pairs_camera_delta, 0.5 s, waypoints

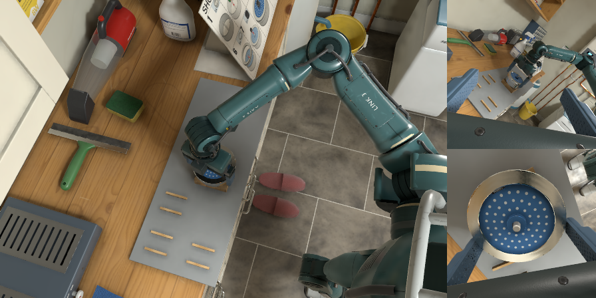R -35 53 1057, 4 41 91, 85 46 -25, 110. L -65 386 670, -16 -87 47, 87 -35 -34, 110. Base. Camera 1064, -4 -41 -91

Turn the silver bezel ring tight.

R: position x=+19 y=+8 z=-6 rotation rx=-2.2 ry=-19.4 rz=-43.2 | L: position x=+0 y=+0 z=+0 | base forward=+0 left=+0 turn_left=+0.0
